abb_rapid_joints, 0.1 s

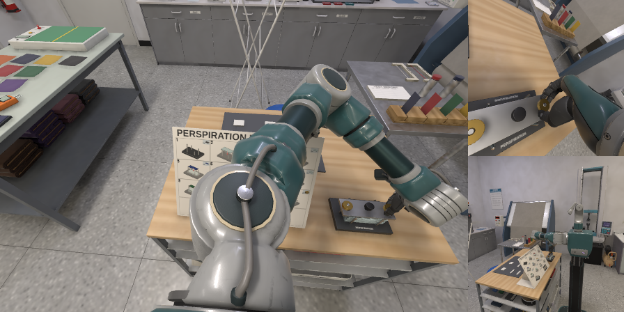R joints 98 115 107 103 139 70 79, -402 -377 76, 0 0 -100, -70 -71 0, 20, tips 13 27 124, 23 63 125, 6 62 125, -10 42 56, -22 41 51. Torso joints 722. Base. Head -86 50. Camera 53 -80 639, 5 -64 -77, -100 -7 0
MoveAbsJ [97.5,115.1,106.8,103.0,139.0,70.2,79.3], vmax, fine, tool0;
g_MoveTo 20.4;
Set_thumb [13.2,27.4,124.4];
Set_index [23.2,63.3,125.2];
Set_middle [5.7,62.3,124.6];
Set_ring [-9.7,42.4,56.1];
Set_little [-21.9,41.3,50.8];
Set_torso [722.1];
Set_base [0.0,0.0,0.0];
Set_head [-85.8,50.1];

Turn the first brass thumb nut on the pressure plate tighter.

MoveAbsJ [97.5,113.7,107.2,104.1,140.5,67.0,82.7], vmax, fine, tool0;
g_MoveTo 18.4;
Set_thumb [14.2,26.8,124.4];
Set_index [23.2,64.4,125.2];
Set_middle [5.7,63.2,124.5];
Set_ring [-9.9,41.9,56.5];
Set_little [-21.2,40.6,51.2];
Set_base [-0.1,-0.1,0.0];
Set_head [-85.7,50.1];
